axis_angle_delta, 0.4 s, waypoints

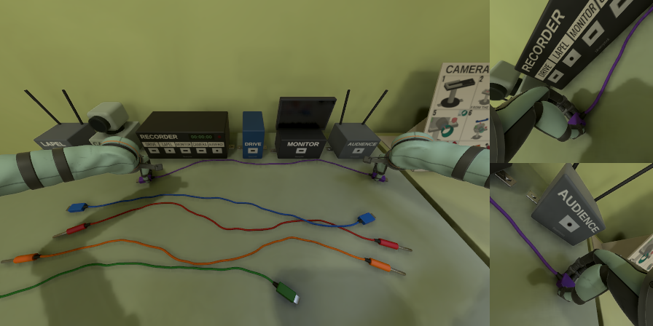R 577 -466 14, -7 -12 -99, 86 -50 0, 19, tips 13 23 104, 18 53 106, 3 54 105. L 569 339 15, -4 13 -99, -95 -31 0, 18, tips 12 -22 105, 18 -52 106, 3 -53 105. Base. Head 0 32. Camera 193 0 447, 72 0 -70, 0 -100 0

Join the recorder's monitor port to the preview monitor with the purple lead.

right position: 0.0 0.0 0.2; gripper: 0.4; thumb: 0.2 1.9 -0.6; index: -0.1 -1.1 -0.4; middle: 0.0 -0.6 -0.2
left position: 0.0 0.0 0.1; gripper: 0.3; thumb: 0.2 -2.1 -0.7; index: -0.1 1.5 -0.6; middle: 0.0 0.6 -0.2
base: 0.0 0.0 0.0
